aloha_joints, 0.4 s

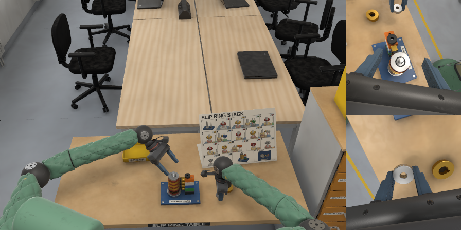R joints 76 81 -91 112 -98 77 -54, 633 -548 86, 0 0 -100, 100 -6 0, 36. L joints 77 7 -81 80 111 -67 124, 722 -319 206, -37 -59 -72, -85 53 0, 79. Torso joints 696. Base. Camera -398 -306 1490, 76 -2 -65, -5 -100 -3
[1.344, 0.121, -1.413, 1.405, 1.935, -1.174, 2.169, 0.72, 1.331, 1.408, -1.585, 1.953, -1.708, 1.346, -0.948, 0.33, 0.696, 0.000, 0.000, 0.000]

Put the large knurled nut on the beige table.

[1.345, 0.123, -1.427, 1.405, 1.942, -1.163, 2.161, 0.72, 1.323, 1.404, -1.589, 1.947, -1.714, 1.335, -0.948, 0.00, 0.696, 0.000, 0.000, 0.000]
